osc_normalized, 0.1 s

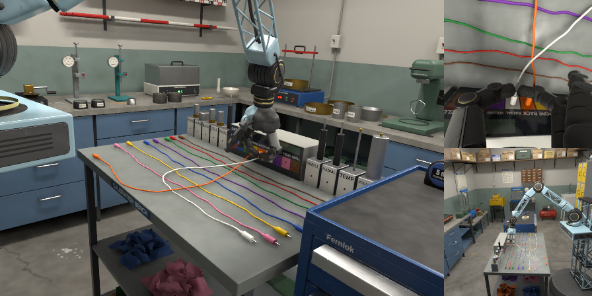R 773 -114 900, 15 10 -98, 5 99 11, 4, tips 0 -17 159, 30 105 172, 0 10 160, -30 101 174. Base. Camera -106 -686 1242, 74 61 -29, 65 -76 6

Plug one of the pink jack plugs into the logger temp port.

[-0.022, 0.004, 0.025, 0.000, 0.000, 0.000, 0.73, 0.000, -0.016, 0.000, 0.000, 0.000, 0.000, 0.000, 0.020, 0.000, 0.000, 0.010, -0.008, 0.000, 0.000, 0.000]
